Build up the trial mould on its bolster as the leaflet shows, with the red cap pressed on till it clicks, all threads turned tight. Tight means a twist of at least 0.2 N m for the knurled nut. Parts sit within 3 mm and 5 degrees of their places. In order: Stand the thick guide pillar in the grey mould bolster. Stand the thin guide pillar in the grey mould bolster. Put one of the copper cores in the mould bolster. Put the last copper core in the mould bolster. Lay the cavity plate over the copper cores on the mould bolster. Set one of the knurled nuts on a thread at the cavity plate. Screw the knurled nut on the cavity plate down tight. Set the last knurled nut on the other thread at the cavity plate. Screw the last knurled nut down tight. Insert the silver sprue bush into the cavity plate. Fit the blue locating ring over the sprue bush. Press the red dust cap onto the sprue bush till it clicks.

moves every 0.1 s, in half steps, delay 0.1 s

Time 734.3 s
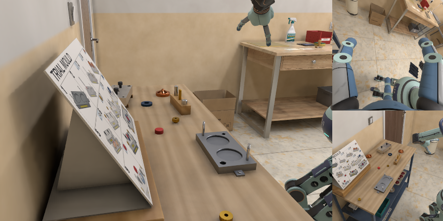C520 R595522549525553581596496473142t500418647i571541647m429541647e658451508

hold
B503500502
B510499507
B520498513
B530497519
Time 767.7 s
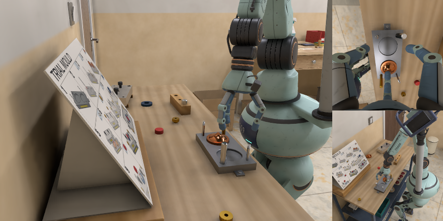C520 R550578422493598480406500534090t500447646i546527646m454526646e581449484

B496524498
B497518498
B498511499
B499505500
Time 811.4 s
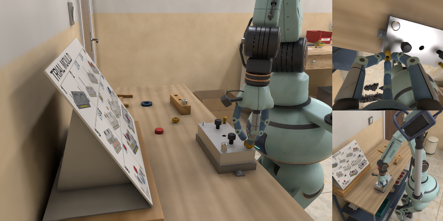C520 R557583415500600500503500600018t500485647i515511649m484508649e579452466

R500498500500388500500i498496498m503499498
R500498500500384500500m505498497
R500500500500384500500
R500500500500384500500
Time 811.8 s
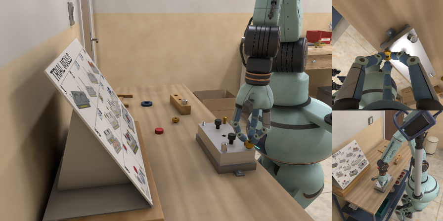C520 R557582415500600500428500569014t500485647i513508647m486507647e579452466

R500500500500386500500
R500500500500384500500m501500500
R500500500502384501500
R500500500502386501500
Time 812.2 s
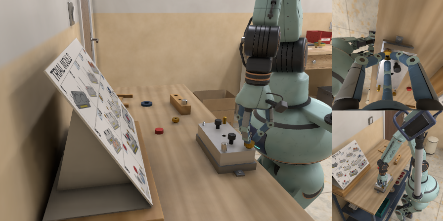C520 R557582415500600500401500490013t500485647i513507647m487507647e579452466

R500500500500384500500
R500500500500386500500
R500500500500386500500
R500500500500384500500
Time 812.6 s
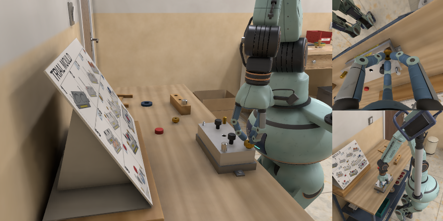C520 R557582415500600500444499417013t500485647i513507647m488507647e579452466

R498500499502384501500
R500500500502386501500
R500500500500384500500
R500500500500386500500
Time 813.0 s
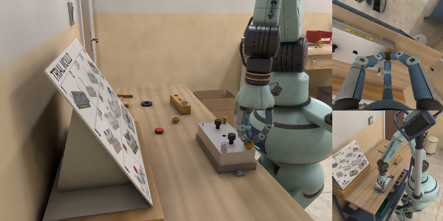C520 R557582415500600500528500404013t500485647i513507647m488507647e579452466

R500500500502388501500
R500500500502386501500
R500502500500384500500
R500502500500384500500
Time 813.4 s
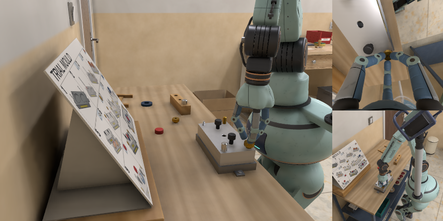C520 R557582415500600500592500460013t500485647i513507647m488507647e579452466

R500500500502386501500
R500500500502388501500
R500500500500388500500
R500502500500392500500
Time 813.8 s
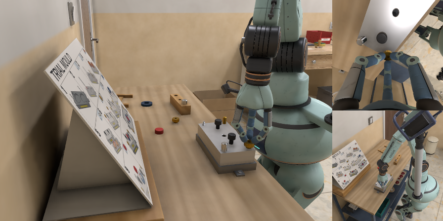C520 R557583415500600500590500543013t500485647i513507647m488507647e579452466

R500506500500416500500
R500512500500456500500
R500510500500522500500
R499508502500582500500
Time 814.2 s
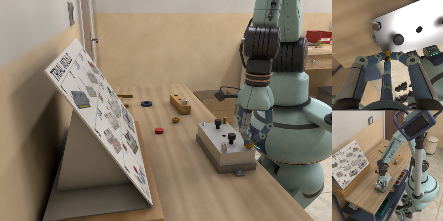C520 R557583414500600500560500580012t500485647i513507647m488506645e579453465

R499508502500608500500i499500500
R500508500500612500500t500501499
R500508500500614500500m498501502
R499508502500612500500
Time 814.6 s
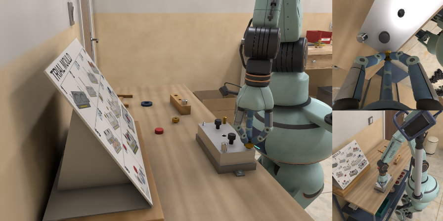C520 R557583414500600500599500514012t500486647i513506647m489507645e579453465

R499508502500610500500i498501500
R500508500501614498500
R500508500501616498500m497501503
R500508500500612500500t500499500i497502499
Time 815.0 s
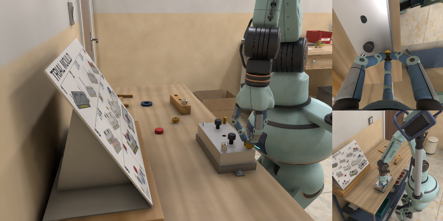C520 R557583414500600500577500436011t500486646i513506647m489507645e579453465

R500508500500612500500m496501503
R499508502501612498500m495502503
R499508502501614498500i497501499
R500508503501612498500
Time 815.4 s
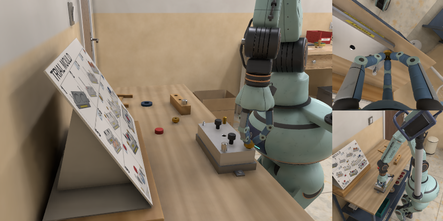C520 R557583414500600499505499400011t500486646i513508647m490506646e579453465

R502508501501614498500m494503503
R502508501501612498500i498499499m493503503
R502508501500614500500m493503504
R502508501498612499500m493504504
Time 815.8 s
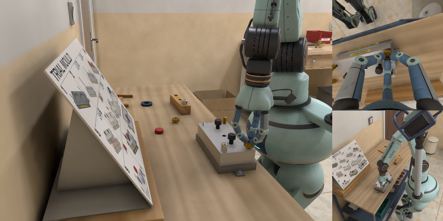C520 R557583414499600500429500430011t500485646i512509646m489506646e579453465

R502508501500614497500i499498499
R499508502500614497500i500498500m493504504
R500508500500614500500m492504504
R502508501500612500500i500499500
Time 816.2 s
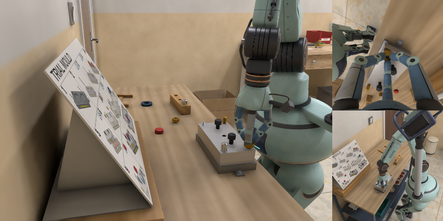C520 R557583414500600500400500507011t500485646i512507646m489506646e579453465

R502508501498612499500
R502508501498612499500m492504504
R502510501498612499500
R500510500500612500500
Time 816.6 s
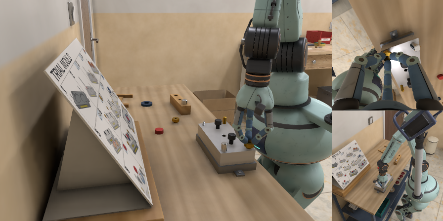C520 R557583415500600500438500578012t500485646i512507646m489507646e579453465

R500508500500612500500i501500500m491504505
R501508498500604500500
R500510500500566500500
R500510500500528500500
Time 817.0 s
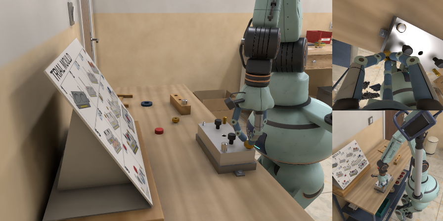C520 R557583415500600500509500600012t500485646i513507646m489508646e579453465

Rm490503504
Ri499500500
R500508500500500500500
R500504500500496500500
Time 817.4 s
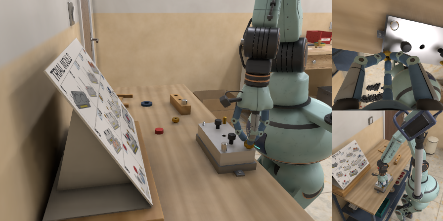C520 R557583415500600500514500599012t500485646i513507646m488508646e579453465

R503498500499484502500
R503496500499446502500
R502498501500408500500m498500501
R500500500500390500500m506498497
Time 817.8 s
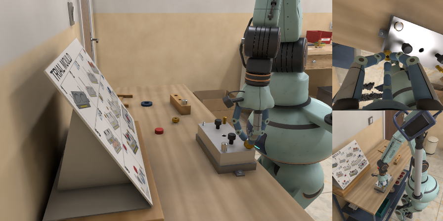C520 R557583415500600500484500599018t500485646i512507646m480510650e579452466

R498500499500386500500m507497497
R500500500500384500500m506498497
R500500500500384500500
R500500500500384500500
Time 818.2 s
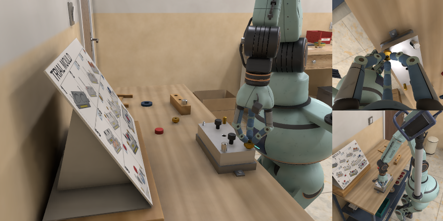C520 R557583415500600500415500553013t500486646i512507646m487508647e579452466

R500498500500384500500
R500498500500386500500
R500500500502386501500
R500500500502384501500
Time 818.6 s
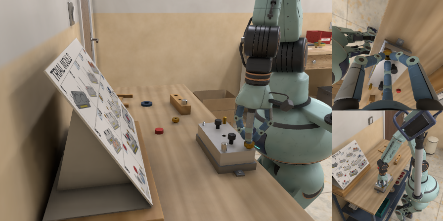C520 R557582415500600500405500468012t500486646i512507646m487507647e579452466

R500500500500386500500
R500500500500384500500
R500500500500386500500
R500500500500384500500
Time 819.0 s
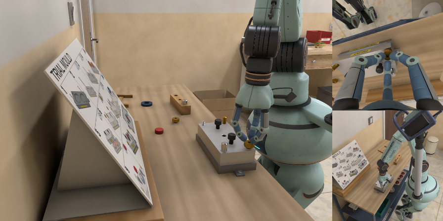C520 R557582415500600500463500407012t500486646i512507646m487507647e579452466

R500500500500386500500
R500502500502386501500
R500502500502384501500
R500500500500384500500
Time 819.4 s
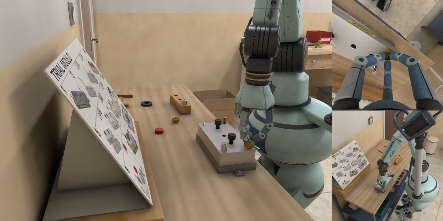C520 R557583415500600500547500412012t500486646i512507646m487507647e579452466

R500500500500384500500
R500500500500388500500
R500500500500384500500
R500500500502384501500
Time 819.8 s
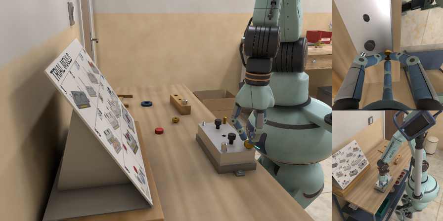C520 R557583415500600500598500480012t500486646i512507646m487507647e579452466

R500502500502388501500
R500502500500384500500
R500502500500390500500
R500506500500416500500
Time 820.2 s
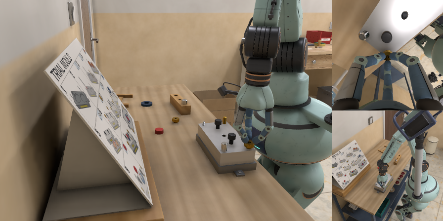C520 R557583415500600500579500562012t500486646i512507646m487507647e579452466

R500510500500458500500
R500508500500524500500
R499508502500580500500
R497506500500606500500
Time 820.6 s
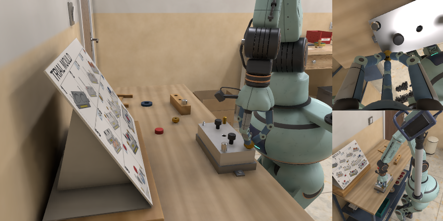C520 R557584415500600500572500569012t500486646i513507647m489507645e579453465

R498506499500614500500m499500502
R498508499500614500500
R499508502500612500500m498499502
R499508502500614500500
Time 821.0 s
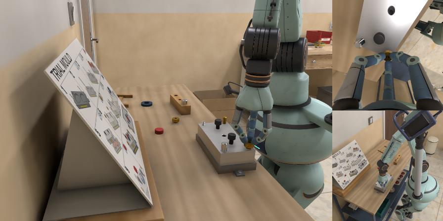C520 R557584414500600499600500494012t500486646i513507647m490508646e579453465

R499508502501614498500m497498502
R499508502501612498500m496498502
R499508502503614500500i498500499
R499508502503612500500i497500499m495499503
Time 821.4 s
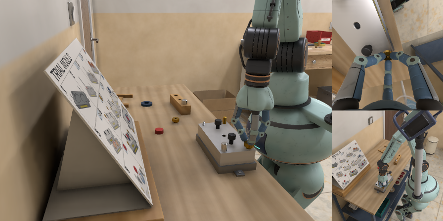C520 R557584414500600499562499422012t500486646i514507647m490507646e579453465

R499508502501614498500
R500508503500614500500m494499503
R500508503500614500500
R500508503501614498500m493500503
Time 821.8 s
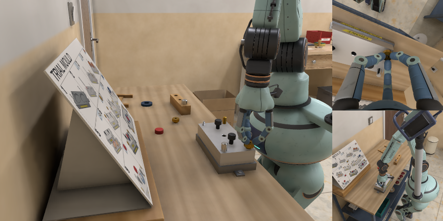C520 R557584414499600499483499401011t500486646i513507647m490506646e579453465

R500508503501612498500
R502508504500612497500m493501504
R503508503500614497500t500501500m492502504
R502508501501614498500
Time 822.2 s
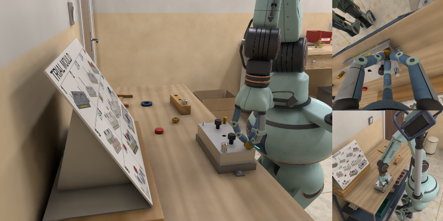C520 R557584414500600499416499446011t500485646i512508646m489506646e579453465

R502508501501614498500i500499500m492502504
R502508501498612499500i501500500
R502508501498614499500
R502508501498614499500
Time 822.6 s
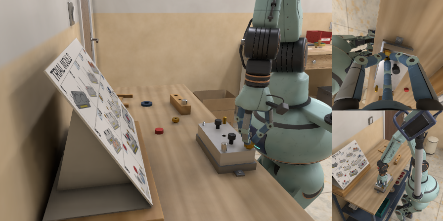C520 R557584414500600500404500527011t500486646i512507646m488506646e579453465

R502510501500612500500m492502503
R503510500500614500500
R501510498498612499500
R501508498498616499500m492502504
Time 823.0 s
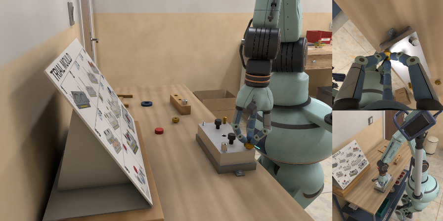C520 R557584415500600500455500589012t500486646i512507646m488507646e579453465

R500508500500606500500m492502504
R500508500500566500500
hold
hold
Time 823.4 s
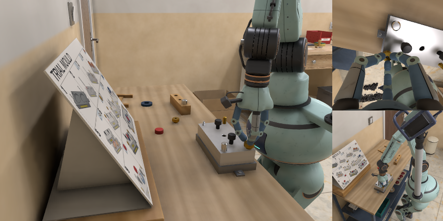C520 R557584415500600500512500599012t500486646i512507646m488507646e579453465

hold
R501502498500498500500
R501498498500486500500
R500496500499450502500m492501503
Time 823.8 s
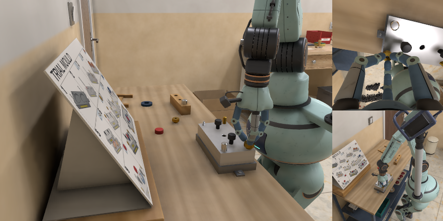C520 R557583415501600500511500599013t500486646i512507646m486508648e579453465

R502498501499416502500m501499499
R500498500500402500500m506499497
R500498500502398501500
R500500500500396500500m504499498
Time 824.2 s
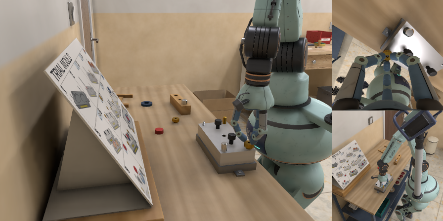C520 R557583415500600500450500587014t500486646i512507646m485508648e579452466

R500500500500398500500
R500500500500396500500
R500500500500396500500
R500500500500398500500
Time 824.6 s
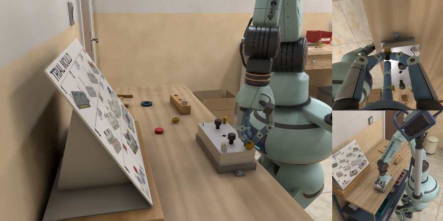C520 R557583415500600500404500527013t500486646i512507646m487507647e579452466

R500500500500398500500
R500500500500398500500
R500502500502398501500
R500502500502396501500
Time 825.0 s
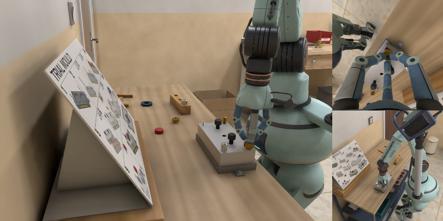C520 R557583415500600500413500452013t500486646i512507646m487507647e579452466

R500502500500402500500
R500506500500426500500
R500512500500460500500
R500508500500520500500
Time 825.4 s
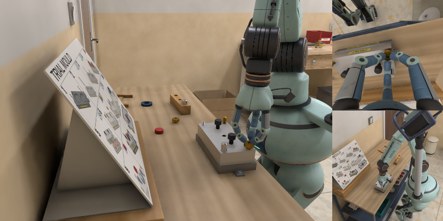C520 R557584415500600500458499409012t500486646i512507646m487507647e579453465

R499506502501574498500i501500501
R499506502501600498500i501501502
R499506502500604500500m501500500
R500506500500606500500
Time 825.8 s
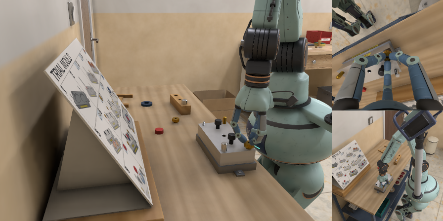C520 R557584414500600500418500443012t500486646i512505645m487507647e579453465

R502506501501600498500i501503502
R500506503501562498500i502504503
hold
Rm501499500
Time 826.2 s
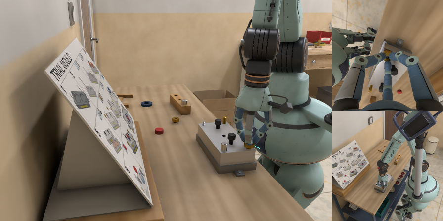C520 R557584414500600499400500496011t500486646i511505646m487508647e579453465

Ri502505502
Rt500494500i508508502m496502499
R502502501t500489500i514512502m490505499
R500498500i516513502
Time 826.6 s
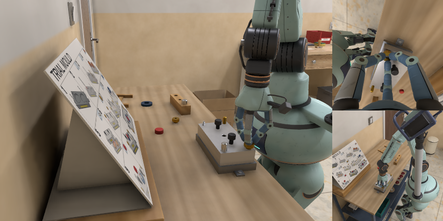C520 R557584415500600499400500496015t500483646i512506645m486508646e579453465

R500504500i512508501m494503500
R500512500i502500499
R500516500i497496499
R500514500
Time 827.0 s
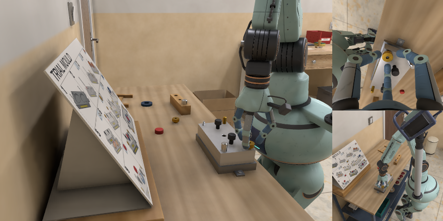C520 R557585415500600500400500496037t500475646i525516647m478512646e578453464

hold
hold
hold
Rt500504500i496498500m504498500
